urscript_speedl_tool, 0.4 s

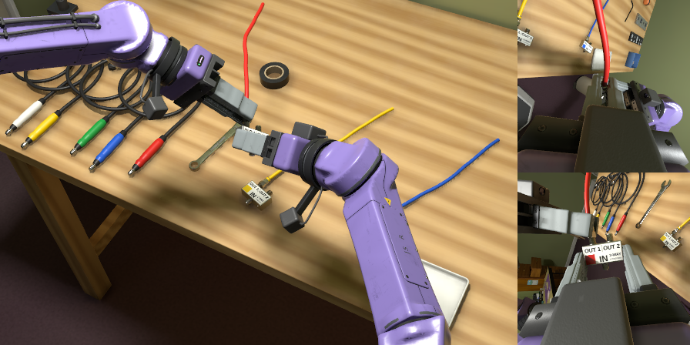R -66 810 681, -67 41 62, 66 71 25, 54. L -84 788 729, 74 65 -15, 60 -74 -29, 11. Camera 1865, -6 79 61, 100 8 0

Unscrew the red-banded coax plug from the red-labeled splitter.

speedl(in_tool([0.000, 0.000, 0.000, 0.00, 0.00, 0.00]), a=5) # right
rq_move(135) # right
speedl(in_tool([0.005, 0.005, 0.002, 1.09, 0.00, -0.41]), a=5) # left
rq_move(235) # left
